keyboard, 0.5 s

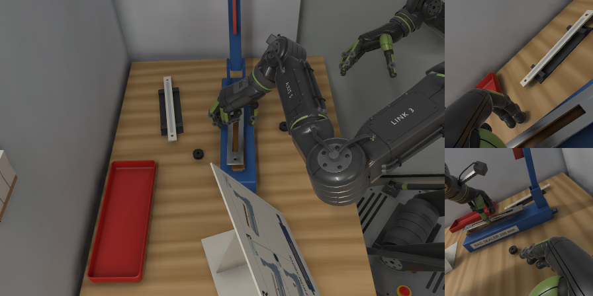R 331 706 809, -24 47 -85, -94 10 32, 96, tips 15 -12 123, 21 106 124, 4 106 125, -13 107 122, -28 104 102. L -4 745 687, -2 100 -7, 100 2 -3, 59, tips 15 -10 124, 24 -84 125, 6 -83 125, -10 -40 66, -22 -39 60. Base. Camera 839, -4 78 63, 100 5 0

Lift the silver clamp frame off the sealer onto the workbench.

L> f8 s1 x18 thumb 0 -4 0 index 0 6 0 middle 0 6 0
